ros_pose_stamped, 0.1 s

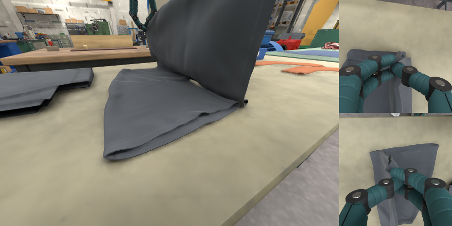R 398 -108 263, -7 12 -99, -51 85 14, 0, tips 0 3 141, 12 1 144, -12 1 144. L 760 117 170, 44 8 -89, 48 -86 16, 0, tips 0 4 141, 12 -8 144, -12 -8 144. Base. Head 2 32. Camera 185 3 132, 85 3 -53, 3 -100 0
right_pose: {position: {x: 0.3981, y: -0.1083, z: 0.2625}, orientation: {x: 0.266, y: -0.961, z: -0.069, w: 0.019}}
right_gripper: {position: 0.0000}
right_thumb: {thumb_x: 0.0000, thumb_y: 0.0026, thumb_z: 0.1409}
right_index: {index_x: 0.0115, index_y: 0.0012, index_z: 0.1438}
right_middle: {middle_x: -0.0115, middle_y: 0.0008, middle_z: 0.1439}
left_pose: {position: {x: 0.7600, y: 0.1167, z: 0.1698}, orientation: {x: 0.937, y: 0.260, z: 0.231, w: 0.020}}
left_gripper: {position: 0.0000}
left_thumb: {thumb_x: 0.0000, thumb_y: 0.0036, thumb_z: 0.1409}
left_index: {index_x: 0.0115, index_y: -0.0077, index_z: 0.1441}
left_middle: {middle_x: -0.0115, middle_y: -0.0078, middle_z: 0.1442}
base: {forward: 0.0000, left: 0.0000, turn_left: 0.000}
head: {pan: 0.034, tilt: 0.558}

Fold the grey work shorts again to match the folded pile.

right_pose: {position: {x: 0.3871, y: -0.0886, z: 0.2566}, orientation: {x: 0.268, y: -0.962, z: -0.046, w: 0.013}}
right_thumb: {thumb_x: 0.0000, thumb_y: 0.0210, thumb_z: 0.1279}
right_index: {index_x: 0.0115, index_y: -0.0160, index_z: 0.1341}
right_middle: {middle_x: -0.0115, middle_y: -0.0160, middle_z: 0.1338}
left_pose: {position: {x: 0.7588, y: 0.1217, z: 0.1660}, orientation: {x: 0.935, y: 0.268, z: 0.231, w: 0.035}}
left_thumb: {thumb_x: 0.0000, thumb_y: -0.0153, thumb_z: 0.1288}
left_index: {index_x: 0.0115, index_y: 0.0092, index_z: 0.1356}
left_middle: {middle_x: -0.0115, middle_y: 0.0103, middle_z: 0.1350}
